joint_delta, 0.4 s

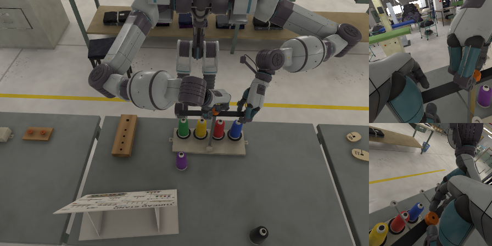R joints 88 26 -59 103 104 -86 -47, 575 73 1081, -4 5 -100, -50 86 7, 17, tips 20 33 133, 31 84 136, 8 56 87. L joints 71 71 -54 140 44 -64 78, 572 177 1062, 13 -35 -93, -99 -2 -13, 21, tips 24 -29 134, 25 -87 135, 9 -54 93. Torso joints 491. Base. Camera 1183 -31 1850, -58 -2 -81, -5 100 0

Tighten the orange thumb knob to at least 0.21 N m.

R500500500500500500500486t490510499i509488498m500500499 L500500500500500500500501t500500500i500500500m499500500 B500500500
